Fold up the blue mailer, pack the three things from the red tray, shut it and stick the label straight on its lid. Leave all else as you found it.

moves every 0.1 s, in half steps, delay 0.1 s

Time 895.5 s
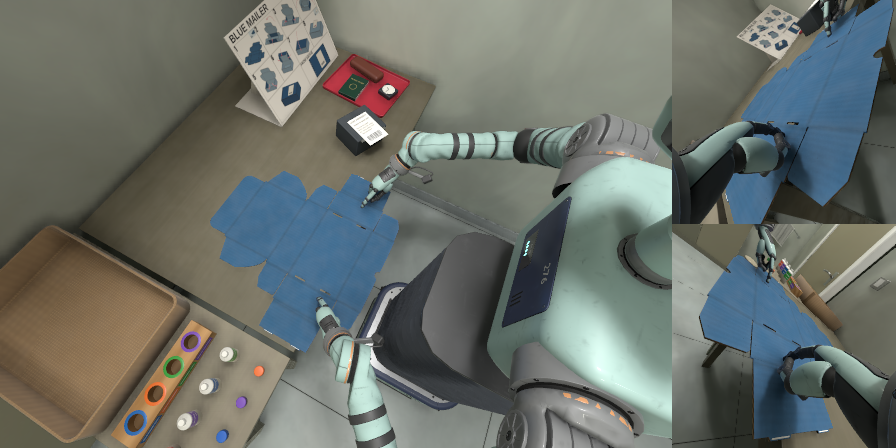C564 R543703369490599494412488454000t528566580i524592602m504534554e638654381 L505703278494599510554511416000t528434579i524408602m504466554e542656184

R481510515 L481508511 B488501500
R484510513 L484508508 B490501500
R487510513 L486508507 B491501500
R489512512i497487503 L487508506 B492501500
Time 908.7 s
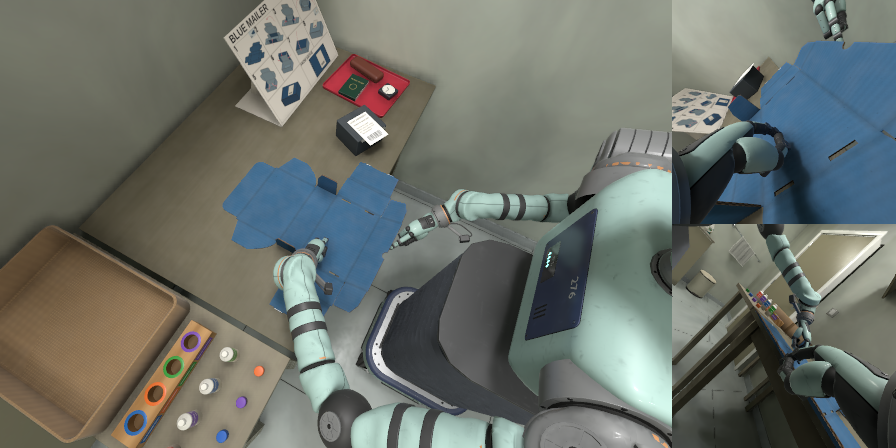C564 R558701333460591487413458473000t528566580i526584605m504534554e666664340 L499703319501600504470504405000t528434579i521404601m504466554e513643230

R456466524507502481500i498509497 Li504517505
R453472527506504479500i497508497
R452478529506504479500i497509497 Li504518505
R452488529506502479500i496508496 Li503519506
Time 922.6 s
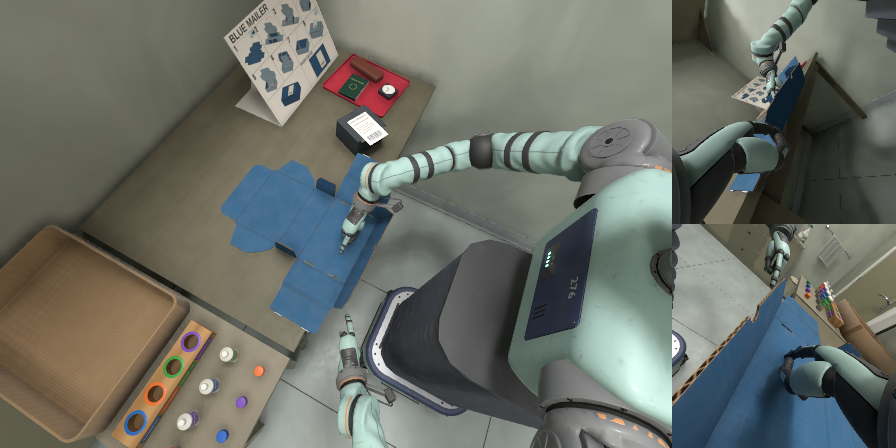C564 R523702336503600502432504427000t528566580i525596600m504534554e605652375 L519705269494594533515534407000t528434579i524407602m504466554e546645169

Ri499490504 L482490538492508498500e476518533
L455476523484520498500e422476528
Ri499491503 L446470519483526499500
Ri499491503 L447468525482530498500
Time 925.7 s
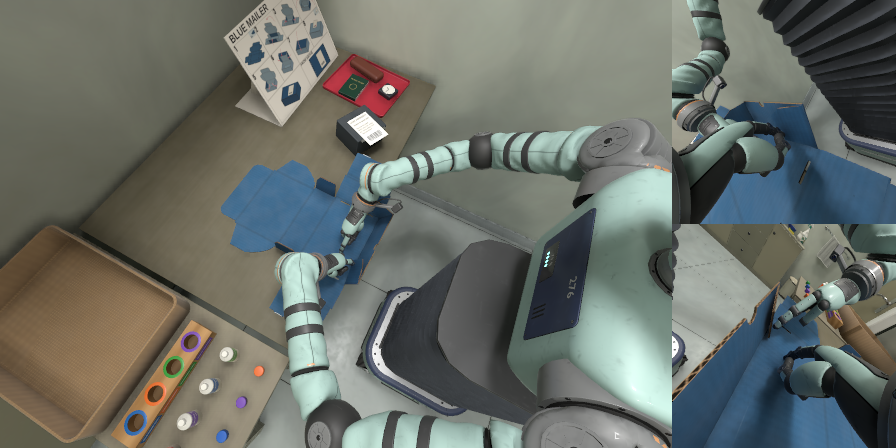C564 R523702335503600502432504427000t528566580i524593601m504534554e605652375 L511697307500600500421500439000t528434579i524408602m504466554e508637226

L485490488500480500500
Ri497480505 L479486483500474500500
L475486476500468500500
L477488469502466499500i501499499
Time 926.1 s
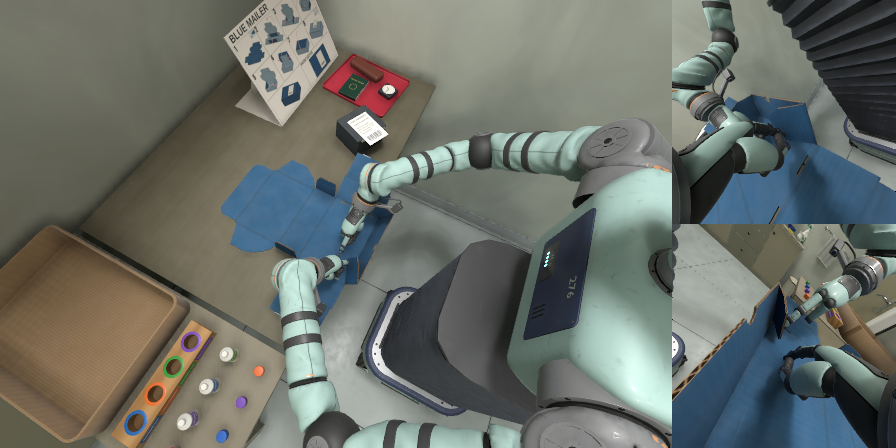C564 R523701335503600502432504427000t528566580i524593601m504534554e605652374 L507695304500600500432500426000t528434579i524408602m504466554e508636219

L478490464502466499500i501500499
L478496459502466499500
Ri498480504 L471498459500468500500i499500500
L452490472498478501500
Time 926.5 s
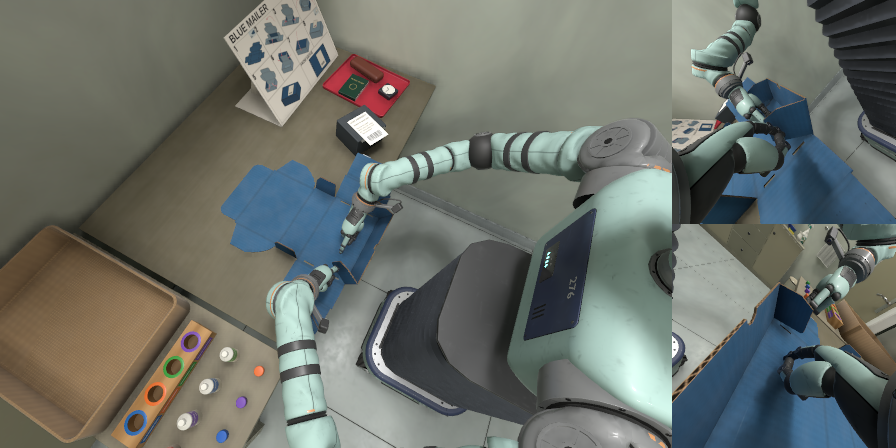C564 R523701335503600502432504427000t528566580i524593602m504534554e605652375 L501693295500600501454501411000t528434579i525408602m504466554e509635206

Ri498479504 L436478490
L439454517498502501500
L453436538498506501500
L463446563500506500500
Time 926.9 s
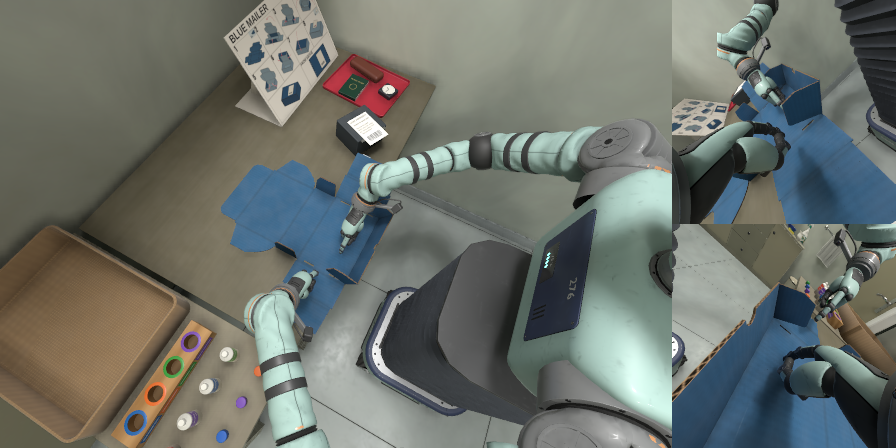C564 R523701335503600502432504427000t528566580i524592602m504534554e605652374 L489686295500600500459500409000t528434579i524408602m504466554e505629211

L468468582500506500500
L473484590498506501500
Ri497480505 L478492589498506501500
L482496574501504502500
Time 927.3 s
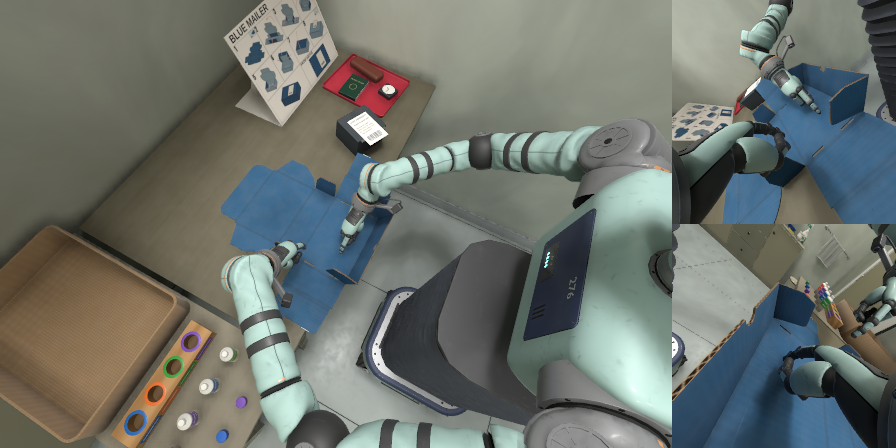C564 R523701335503600502432504427000t528566580i524592602m504534554e605652374 L482680312501600500454500411000t528434579i524408602m504466554e503626233

L488498554501502502500
L494498528501502502500
L498498508
hold
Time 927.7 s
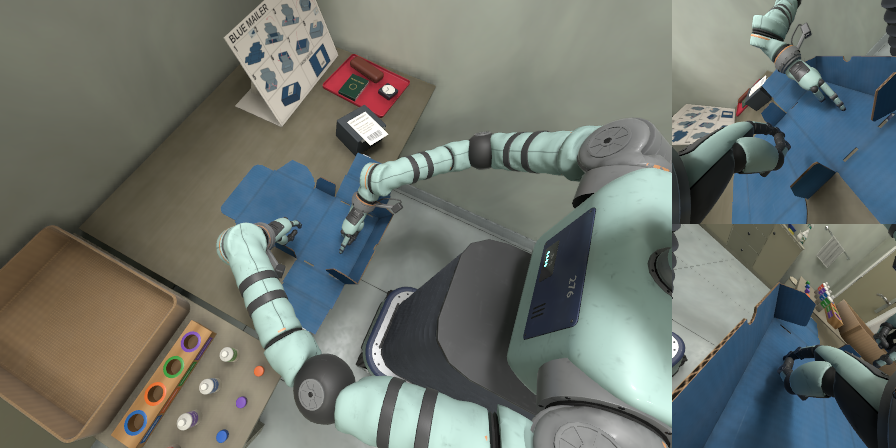C564 R523701335503600502432503427000t528566580i524593602m504534554e605652375 L479680322500600500452500412000t528434579i524408602m504466554e505625243

hold
hold
Ri498480504 Lt499506507m500501504
Lt497523519i497501501m500500519
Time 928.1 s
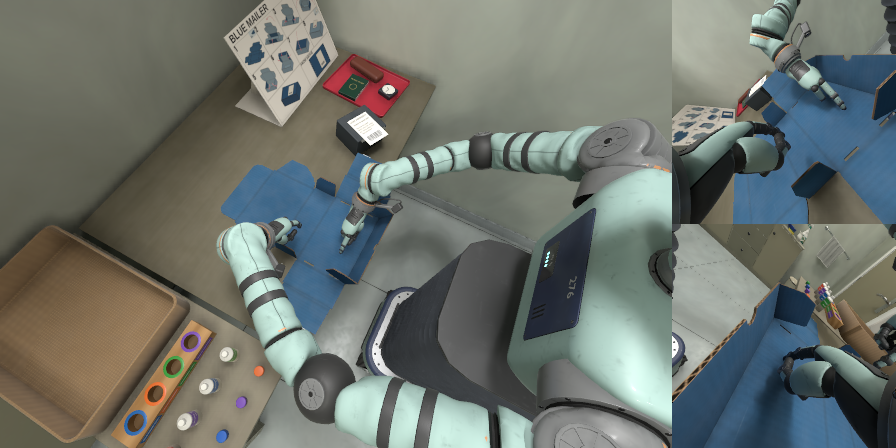C564 R523701335503600502432503427000t528566580i524593602m504534554e605652375 L479680322500600500452500412000t528435581i524408602m504467555e505625243

Lt492552527i495502502m500478544
Ri498479504 Lt488561519i495503502m499450545
Lt488552506m499451530
Lt491534497m499467509
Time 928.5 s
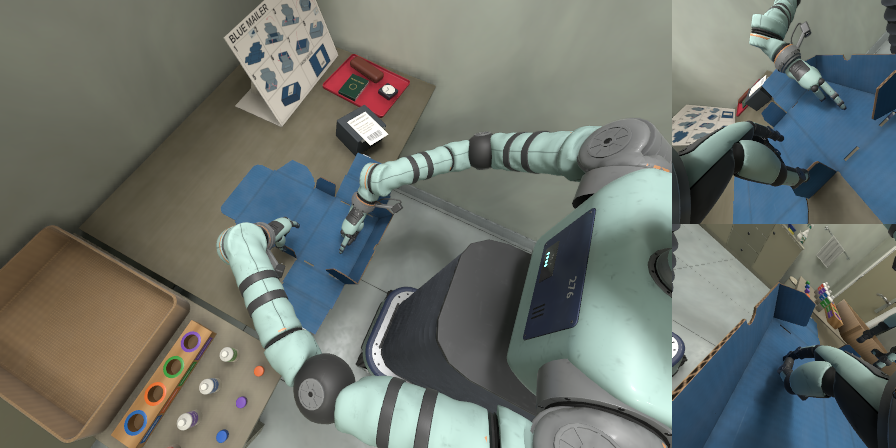C564 R523701335503600502432503427000t528566580i524593602m504534554e605652375 L479680322500600500452500412061t517493607i518410604m504428605e505625243

Ri497479504 Lm500483500
Lm500490500
hold
hold
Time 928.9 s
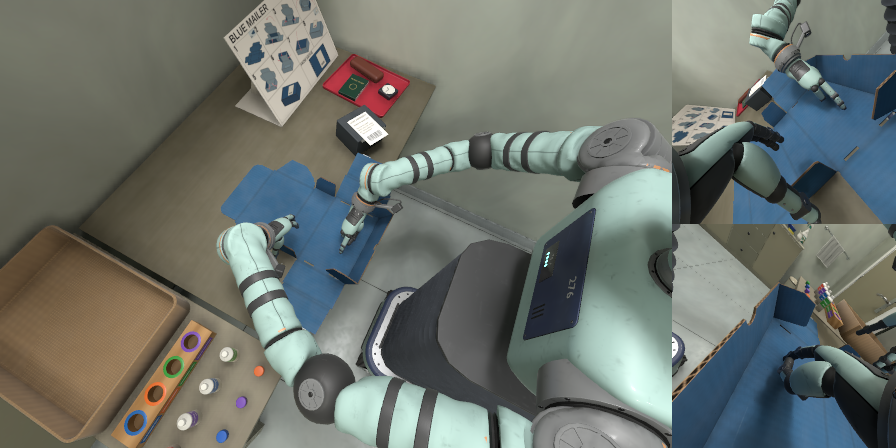C564 R523701335503600502432503427000t528566580i524593602m504534554e605652374 L479680322500600500452500412081t512510603i518411604m503410606e505625243

hold
hold
hold
hold
hold
hold
Ri498478504
hold
hold
hold
hold
hold
hold
hold
Ri497478505
hold
hold
hold
Ri497478504
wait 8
L501502502t500491501i500510501m500505499
L501508502
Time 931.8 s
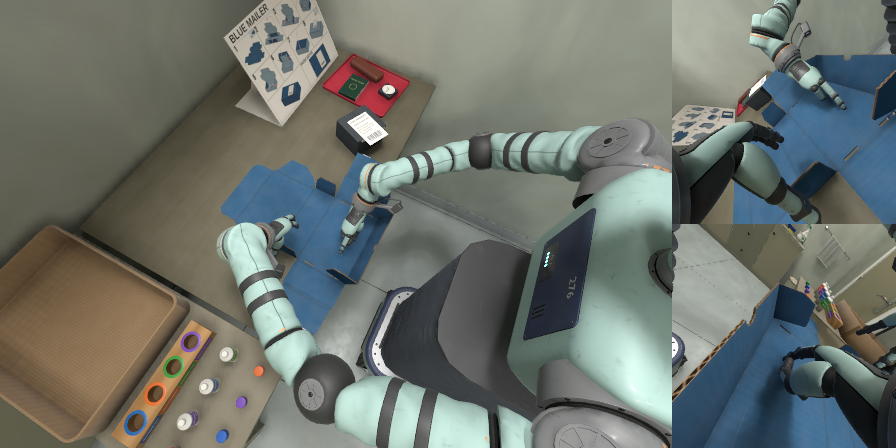C564 R523701335503600502432503427000t528566580i524592602m504534554e605652374 L479680322500600500452500412081t512510603i518411604m503411606e505625243

L500510500t500492501i500508501m500504500
L500510500t500494500i500506500m500506500
L500508500t500495500i500506500
L500508500t500495500i500506500m500505500
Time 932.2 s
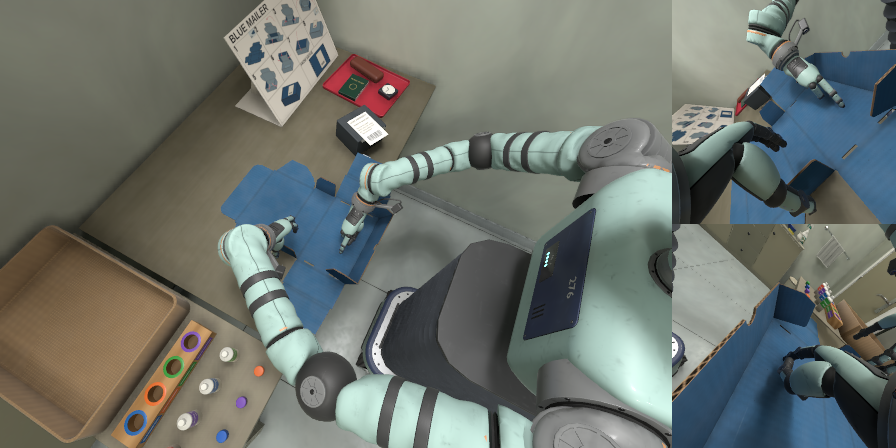C564 R523701335503600502432503427000t528566580i524592602m504534554e605652374 L479682322500600500452500412067t513500604i518423605m503418605e505626244

L500510500t500494500i500506500m500505500
L500510500t500495500i500506500m500505500
L503508501t500495500i500506500m500505500
L503508501t500495500i500506500m500505500
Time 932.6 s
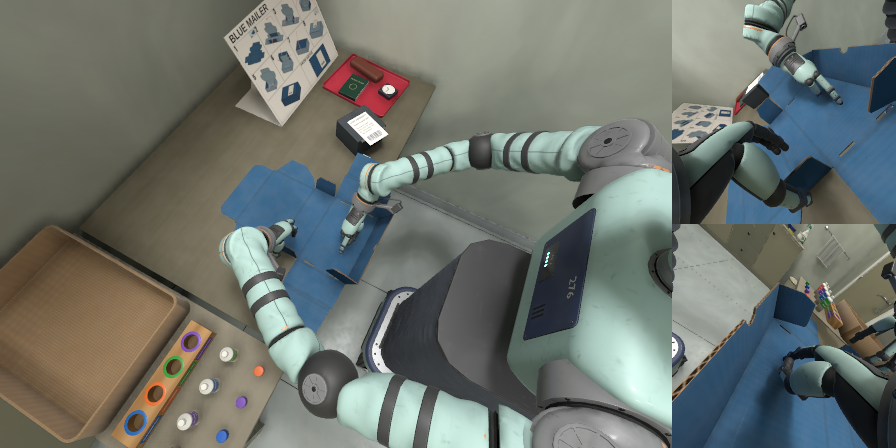C564 R523701335503600502432503427000t528566580i524592602m504534554e605652374 L479685322500600500452500412054t513494604i518430605m504424605e506628244

L500510500t500495500i500505500m500505500
Ri498479503 L500510500t500496500i500505500m500505500
L500510500t500496500i500505500m500505500
L500510500t500496500i500505500m500505500
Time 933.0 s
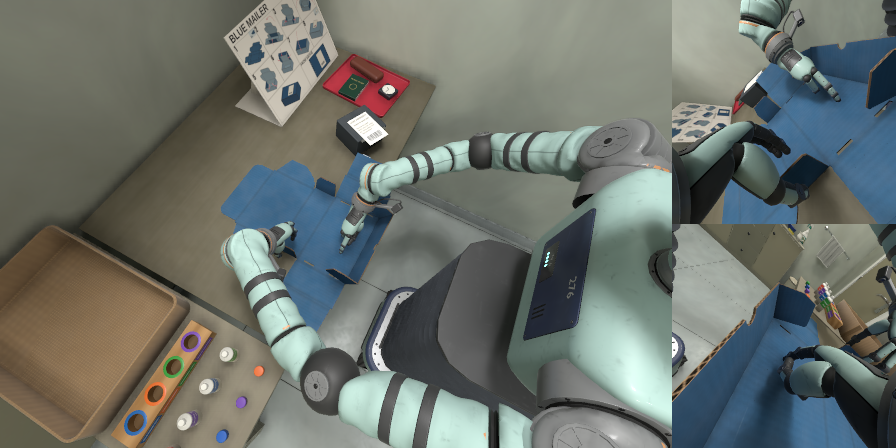C564 R523701335503600502432503427000t528566580i524592602m504534554e605652374 L479687322500600500452500412043t513489604i518437605m504430605e507629246

Ri498478504 L502508499t500496500i500504500m500505500
Ri497477504 L502508499t500496500i500504500m500505500
Lt500496500i500504500m500505500
Lt500496500i500504500m500505500
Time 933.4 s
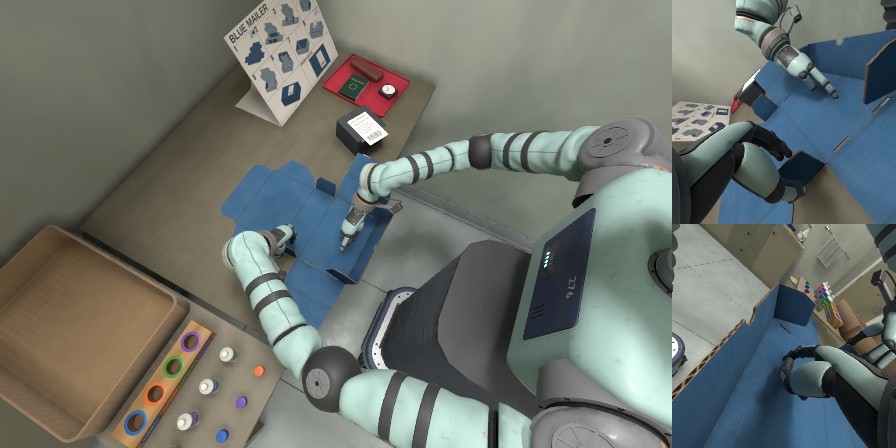C564 R523701335503600502432504427000t528566580i524592601m504534554e605652374 L479690322500600500452500412033t513484604i518442605m504436605e508629246

Lt500496500i500504500m500505500
L501498502t500496500i500504500m500505500
Ri497477505 Lt500496500i500504500m500505500
Lt500495500i500505500m500505500
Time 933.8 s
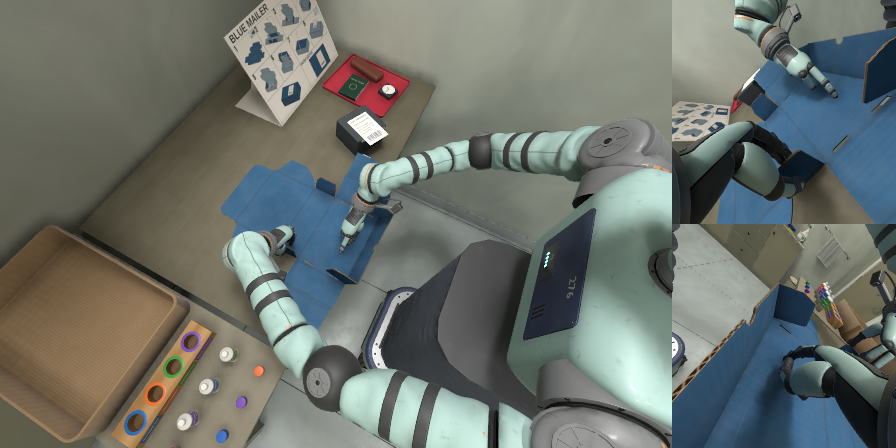C564 R523701335503600502432504427000t528566580i524592601m504534554e605652374 L479690322500600500452500412023t513480605i518447605m504442605e508629246

Lt500495500i500505500m500505500
Lt500495500i500505500m500505500
Lt500495500i500505500m500505500
Lt500495500i500505500m500505500
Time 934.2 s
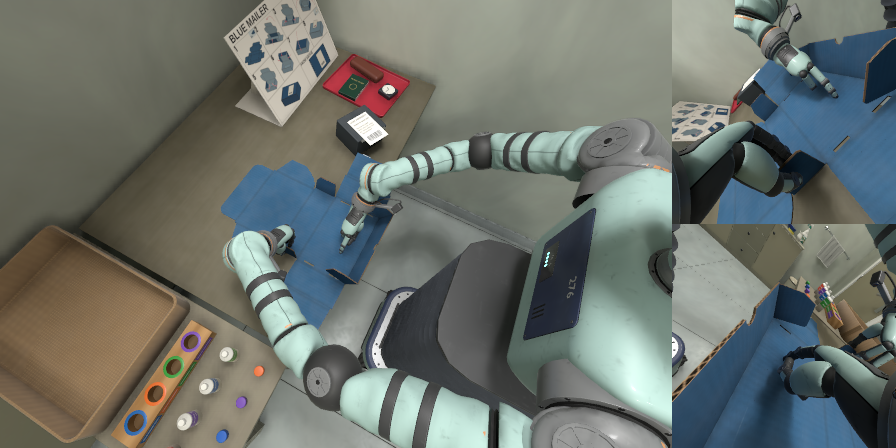C564 R523701335503600502432503427000t528566580i524592602m504534554e605652374 L479690322500600500452500412011t513474605i518453605m504448605e508629246

Lt500495500i500505500m500505500
Lt500495500m500505500
Lt500495500m500505500
Ri498477505 Lt500499500
